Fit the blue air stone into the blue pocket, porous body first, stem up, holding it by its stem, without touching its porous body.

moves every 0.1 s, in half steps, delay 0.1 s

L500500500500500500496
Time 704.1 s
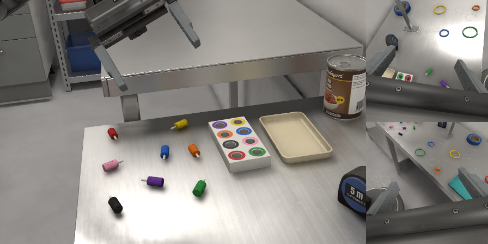C529 R427547249553550568585469456110e345547178 L489562392545555430412537472110e406548469

L501502504506500503500
L502506510517502507490
L501512516527504510500
L503516519535504511493
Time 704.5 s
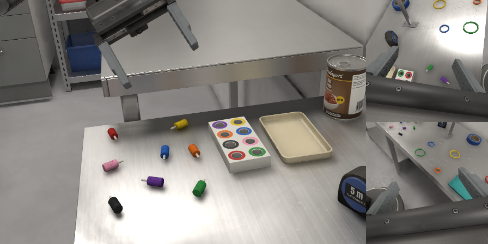C529 R428547250553550568585469456110e345547178 L489562394543561434410537475100e408545469

L503520521536504514500
L503522521538504514493e549426485
L501526520538506514500e539414482
L499526520538506514492e534402475
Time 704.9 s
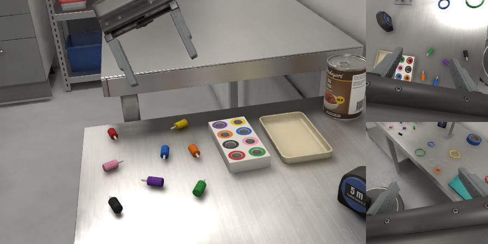C529 R428547250553550568585469456110e345547178 L490567398533582453406532489086e419528467

L499528518538506516500e537400469
L499532518538504516491e543402460
L500536516538504516500e548408455
L498538514538506514489e554420450
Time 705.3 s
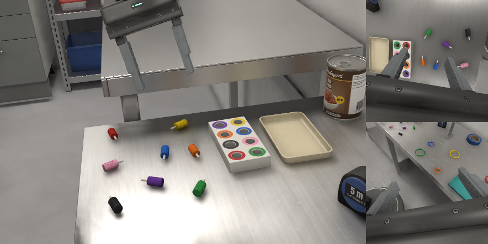C529 R427548249553550568584469456110e345547178 L490573401524593472403524498069e425513462

L496542514538506514500e562428443
L494548511538504516486e571438436
L493556509538504516500e581458434
L493562507536502516492e589464425
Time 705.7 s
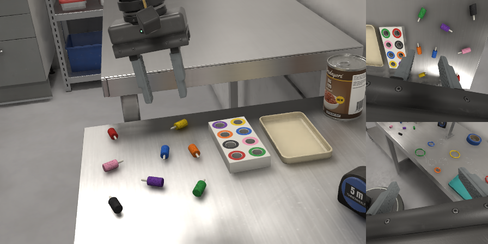C529 R427548249553550568584469456110e345547178 L489581404513599497401513507043e437498450

L491576509536500516500e597480420
L491588509534496513500e606506419
L491590507527492510500
L495576507516490504500
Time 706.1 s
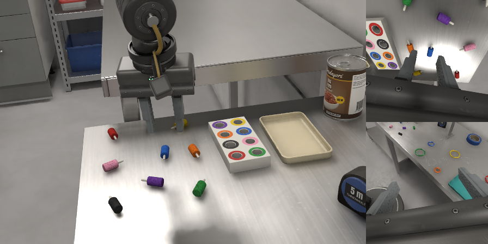C529 R427548249554550568584469456110e345547178 L487597405502598522400501508036e456494435

L497550508506492499500
L495522505
L498504502
hold
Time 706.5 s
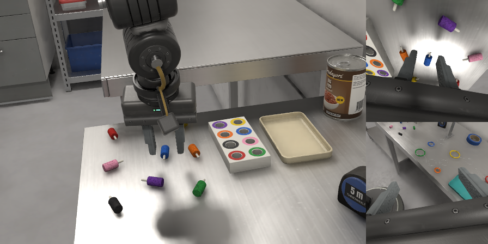C529 R428547250553550568585469456110e345547178 L487606407501597526400500503036e466500430

hold
L495512503500500500495
L491524507
L489528506500500500495
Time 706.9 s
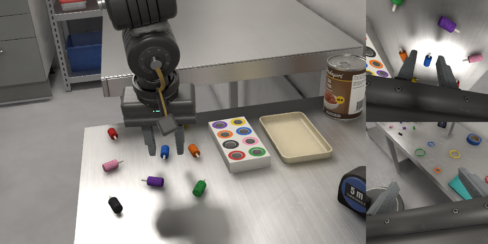C529 R427547249553550568585469456110e345547178 L486608407501597526400500503031e466502431

L493524505500500500495
L497518504
L499514504500500500495
L500508502500500500495
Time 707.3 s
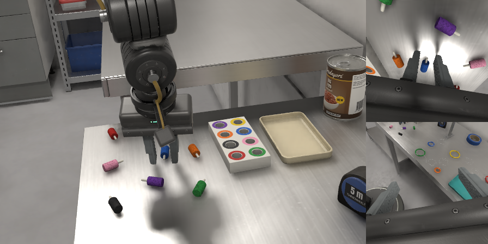C529 R428548249553550568585469456110e345547178 L485612408501597526400500503026e467505432

L500504502
L500502500500500500495
hold
L500500500500500500495
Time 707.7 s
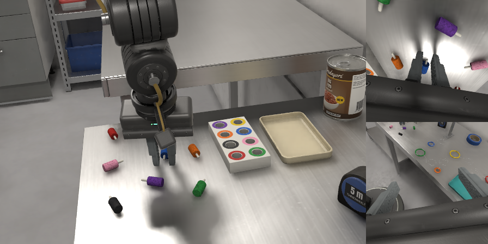C529 R428547249553550568585469456110e345547178 L485613408501597526400500503016e467506432

hold
L500498500500500500497
hold
L500500500500500500497
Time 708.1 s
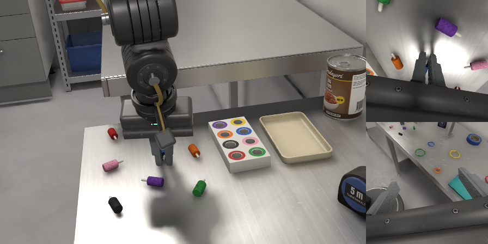C529 R428547249553550568585469456110e345547178 L485613408501597526400500503006e467506432

hold
hold
hold
hold
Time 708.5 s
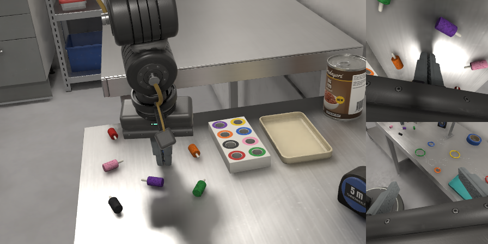C529 R428547249553550568585469456110e345547178 L485613408501597526400500503003e467506432

L502486500494496499500
L506470501488492498500
L514458504478486497500
L519456507472482496500
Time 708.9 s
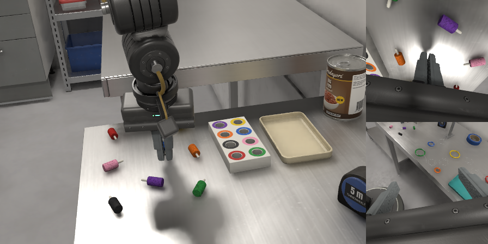C529 R428548249553550568585469456110e345547178 L487608408501598519400501498003e461504437

L529458509469478491500
L533462511470474487500
L537466512472472485500
L539468512474472484500
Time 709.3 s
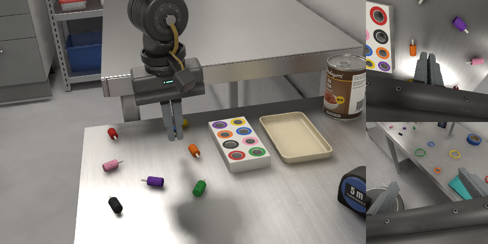C529 R428547249553550568585469456110e345547178 L493600410507600498402506480003e447501447

L540470514474472482500
L540474514477470480500
L538478514479470479500
L539482512481470479500
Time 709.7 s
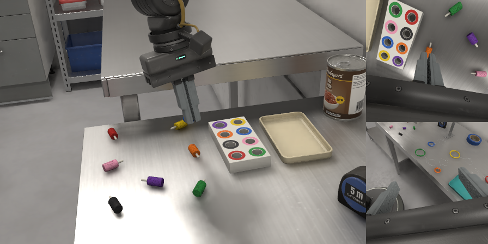C529 R428547250553550568585469456110e345547178 L500596413519597486409513461003e439501451

L539482512483468479500
L536484514483468479500
L534488513485468477500
L532490513485466477500
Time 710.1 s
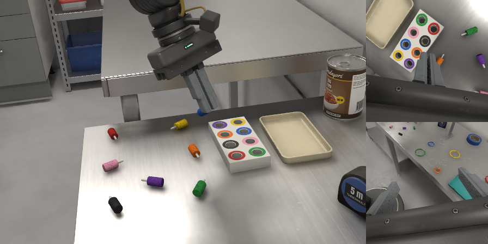C529 R428548249553550568585469456110e345547178 L507592415537591481422519441003e432504456

L531490511487466478500
L529492511487466478500
L527494510489466478500
L525496510489466478500
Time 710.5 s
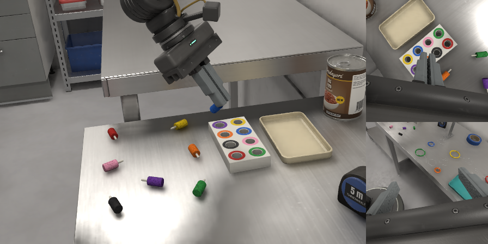C529 R428547249553550568585469456110e345547178 L514591418557581485444524420003e427508459

L523498508489466478500
L521500507489466478500
L519500507489466478500
L515502506489466478500
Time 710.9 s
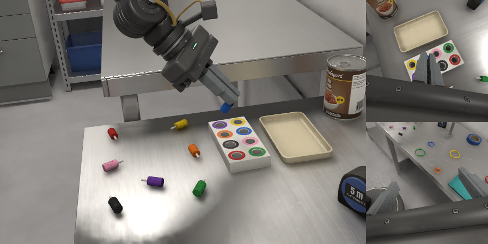C529 R428547249553550568585469456110e345547178 L518590420569572493465524409003e427511460

L513502506492466476500
L513504506492466476500
L511506506492466476500
L509508505492468476500
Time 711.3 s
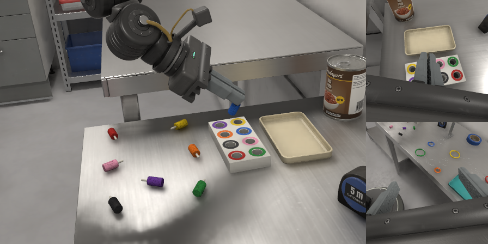C529 R428547249553550568585469456110e345547178 L521591421581558508495520402003e431517461

L508508503492468476500
L506510503494466477500
L505510505494466475500
L504512503494468473500
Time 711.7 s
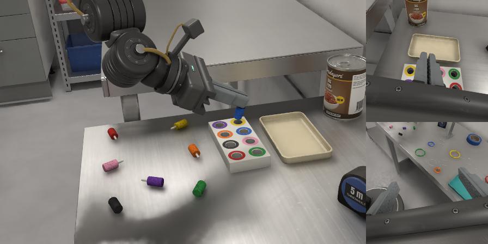C529 R428547249553550568585469456110e345547178 L523593422586545524520514403003e440523459

L502514502494468473500e556538480
L500514502494470473500e560540477
L498514502495472477500e552538478
L500512500495476479500e541542482
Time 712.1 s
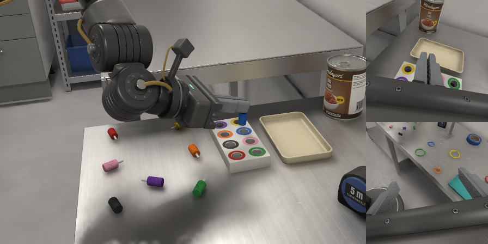C529 R428548249553550568585469456110e345547178 L523596422586531540541504409003e450531455

L497512504498484486500
L500510500499494492500
L500508500500498498500
hold
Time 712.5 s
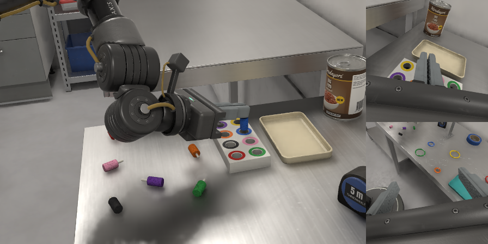C529 R428548250553550568585469456110e345547178 L523598422585526547548500412003e454536453

hold
hold
L498502502
L498506502
L498510500
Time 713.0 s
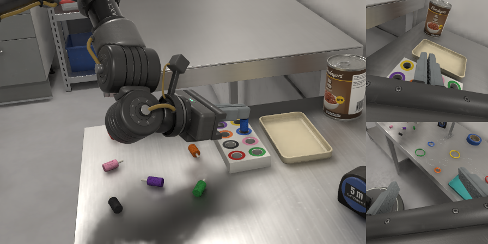C529 R428547249553550568585469456110e345547178 L523598422585526547548500412003e454536453

L500512500
L500516500
L500516500
L500514500
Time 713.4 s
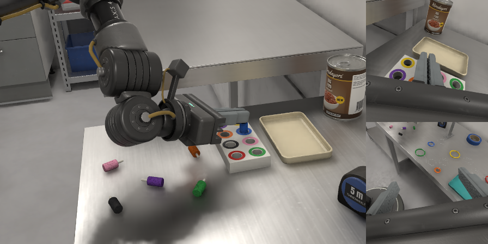C529 R428547249553550568585469456110e345547178 L522601422585526546548500412003e456537452

L500510500
L500506500
hold
hold
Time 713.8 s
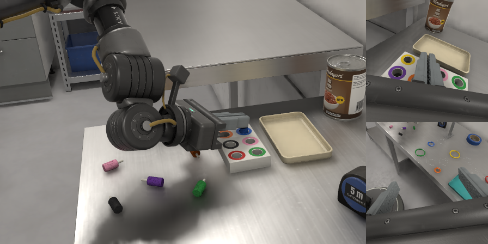C529 R428547249553550568585469456110e345547178 L522603422585525547548500412003e457539451

hold
L500502500500500500517
hold
hold
L500500502
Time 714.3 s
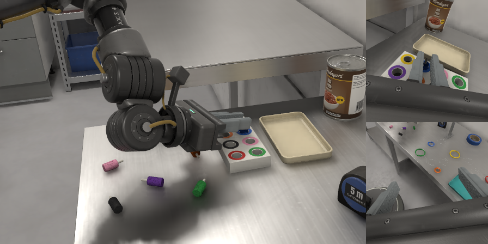C529 R428548249553550568585469456110e345547178 L523603422585525547548500412020e457539451

hold
hold
L500490500500500500520
L498474500
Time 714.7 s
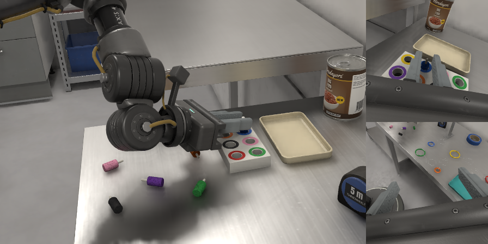C529 R428547249553550568585469456110e345547178 L522603423585526547548500412026e457539451

L494450497500500500526
L487430494
L483422489500500500517
L478426486
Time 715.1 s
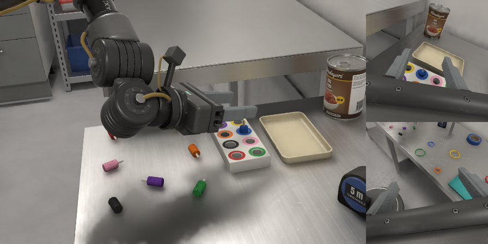C529 R427547249553550568585469456110e345547178 L520590422584526547549500413070e450532455

L483446489
L491472495
hold
hold
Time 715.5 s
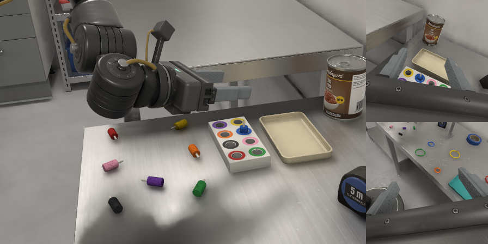C529 R427547249553550568585469456110e345547178 L518583420584526547548500412070e447530457

hold
hold
hold
hold
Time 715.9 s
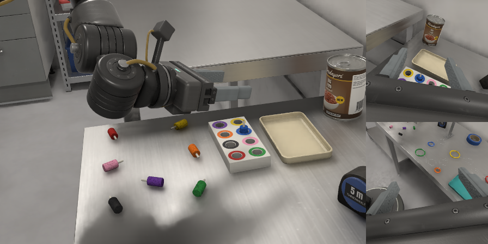C529 R428547249553550568585469456110e345547178 L518583420585526547548500412070e447529457

hold
hold
hold
hold
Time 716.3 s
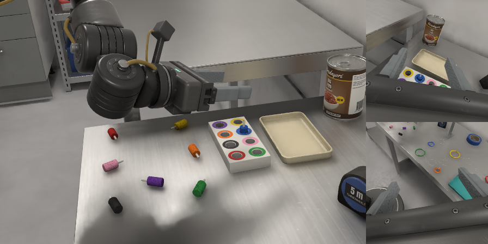C529 R428547249553550568585469456110e345547178 L518583420585526547548500412070e447529457

hold
hold
hold
hold
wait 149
done
